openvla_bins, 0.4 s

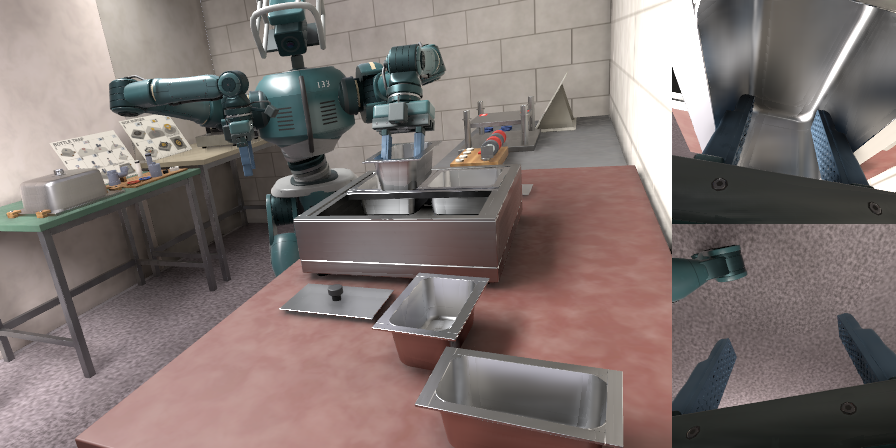R -220 -143 1287, 14 95 29, 9 28 -96, 86. L 126 -108 964, -5 99 -9, 90 0 -43, 49. Base. Camera 383, -14 -95 -29

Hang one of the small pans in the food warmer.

128 128 128 128 128 128 199 98 134 134 128 128 128 127 128 128 128
